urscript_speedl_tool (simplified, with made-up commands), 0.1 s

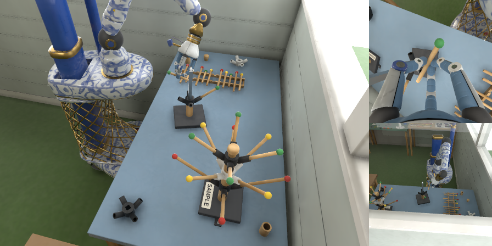R -14 646 933, -36 84 -40, 26 50 83, 4, tips 0 -16 146, 6 4 145, -5 5 144. Base. Camera 819, 1 71 70, 100 -1 0

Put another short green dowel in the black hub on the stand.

speedl(in_tool([0.087, -0.159, 0.123, 0.37, 0.15, -1.13]), a=5)
rq_move(251)
set_thumb([0.000, 0.000, 0.000])
set_index([0.000, 0.000, 0.000])
set_middle([0.000, 0.000, 0.000])
set_base([0.000, 0.000, 0.00])
